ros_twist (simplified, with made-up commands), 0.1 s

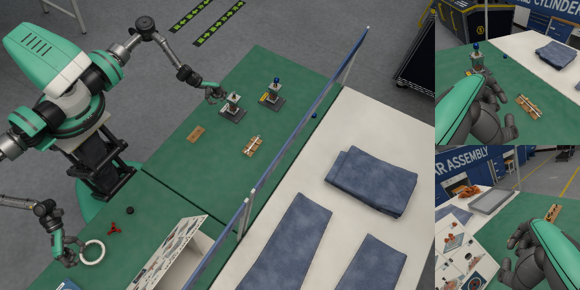R 532 -442 272, 69 27 -67, 35 -94 -1, 6, tips 17 32 106, 18 62 108, 7 43 74, -9 40 66, -22 39 59. L 514 451 250, 62 -28 -73, -41 -91 0, 10, tips 17 -29 106, 18 -65 108, 6 -44 74, -10 -41 66, -21 -39 59. Base. Camera 1123 -467 1574, -30 45 -84, 82 57 2

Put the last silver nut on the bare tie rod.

right_twist: {linear: {x: 0.000, y: 0.000, z: 0.000}, angular: {x: 0.00, y: 0.00, z: 0.00}}
right_gripper: {position: 0.006}
right_thumb: {thumb_x: 0.000, thumb_y: 0.000, thumb_z: 0.000}
right_index: {index_x: 0.000, index_y: 0.000, index_z: 0.000}
right_middle: {middle_x: 0.000, middle_y: 0.000, middle_z: 0.000}
right_ring: {ring_x: 0.000, ring_y: 0.000, ring_z: 0.000}
right_little: {little_x: 0.000, little_y: 0.000, little_z: 0.000}
left_twist: {linear: {x: -0.067, y: -0.010, z: -0.123}, angular: {x: 0.22, y: 0.41, z: -0.47}}
left_gripper: {position: 0.010}
left_thumb: {thumb_x: 0.000, thumb_y: 0.000, thumb_z: 0.000}
left_index: {index_x: 0.000, index_y: 0.000, index_z: 0.000}
left_middle: {middle_x: 0.000, middle_y: 0.000, middle_z: 0.000}
left_ring: {ring_x: 0.000, ring_y: 0.000, ring_z: 0.000}
left_little: {little_x: 0.000, little_y: 0.000, little_z: 0.000}
cmd_vel: {linear: {x: 0.000, y: 0.000}, angular: {z: 0.00}}
